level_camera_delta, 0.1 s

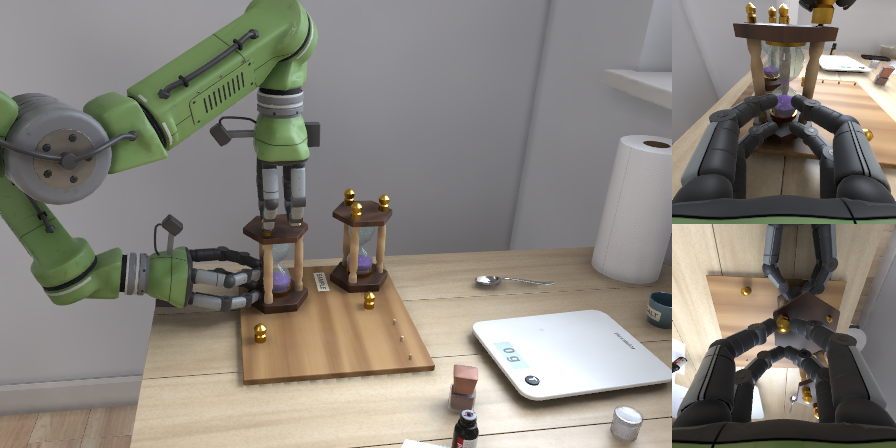R -65 348 795, 0 100 0, -23 0 97, 11, tips 19 -14 146, 18 13 146, -18 5 145, -18 -5 145. L -110 458 812, 95 16 26, 27 -1 -96, 13, tips 18 15 146, 18 -15 146, -18 -15 147, -18 15 147. Base. Camera 506, 1 41 91, 100 -4 0

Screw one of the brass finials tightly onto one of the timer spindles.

R501501491500557500489t500511495i500483493m500486493r500514493 L498509503499500502501i500499501m500498500r500502500 B500500500
